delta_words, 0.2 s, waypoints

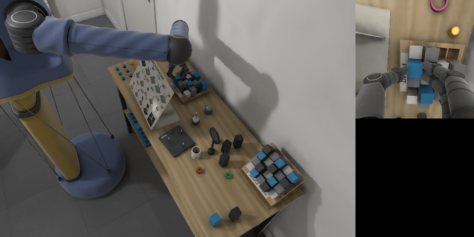R 0 1204 1262, 0 100 1, 86 -1 50, 30, tips 0 -26 176, 15 26 178, -15 26 178. Base. Camera 1296, 0 79 61, 100 0 0

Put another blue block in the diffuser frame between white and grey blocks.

R right 0 close 15t500506499i500495499m500495499 B500500500
